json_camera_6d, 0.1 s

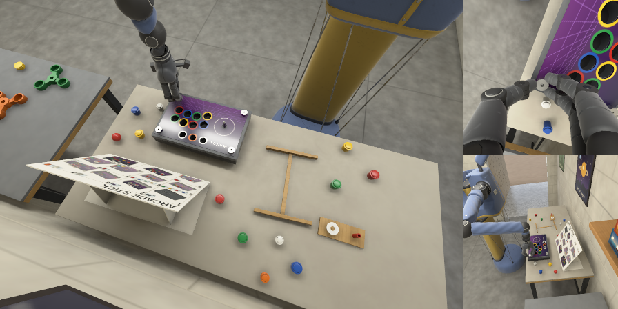R -227 -251 855, 1 39 92, 4 92 -39, 14, tips 0 -19 176, 15 17 177, -15 17 178. Base. Camera 765, -1 -40 -92
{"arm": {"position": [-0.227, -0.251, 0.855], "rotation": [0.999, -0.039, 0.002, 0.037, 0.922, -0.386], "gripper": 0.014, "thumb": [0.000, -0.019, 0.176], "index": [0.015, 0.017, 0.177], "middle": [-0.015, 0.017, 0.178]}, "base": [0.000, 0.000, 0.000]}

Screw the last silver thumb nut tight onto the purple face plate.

{"arm": {"position": [-0.225, -0.251, 0.855], "rotation": [0.928, 0.338, -0.158, -0.373, 0.857, -0.356], "gripper": 0.000, "thumb": [0.000, -0.012, 0.173], "index": [0.015, 0.012, 0.176], "middle": [-0.015, 0.012, 0.176]}, "base": [0.000, 0.000, 0.000]}
